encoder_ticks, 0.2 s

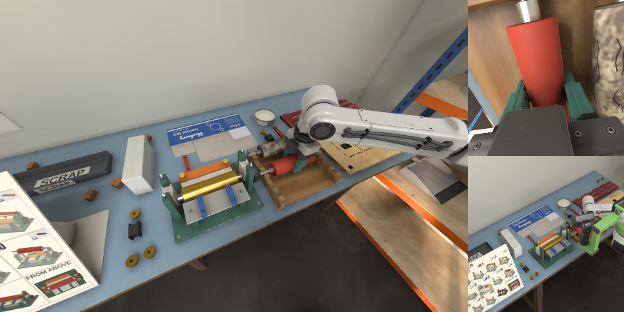R joints 79 80 -100 127 76 -88 -38, 729 -166 42, 0 0 -100, 100 -4 0, 49. Torso joints 357. Base. Head -25 50. Camera 512 162 474, 58 -27 -76, -43 -91 0
2942,2954,910,3491,2909,1043,1614,49,357,0,0,2048,1762,2615

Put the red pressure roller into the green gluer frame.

2942,2955,911,3491,2910,1043,1614,39,357,0,0,2048,1762,2615
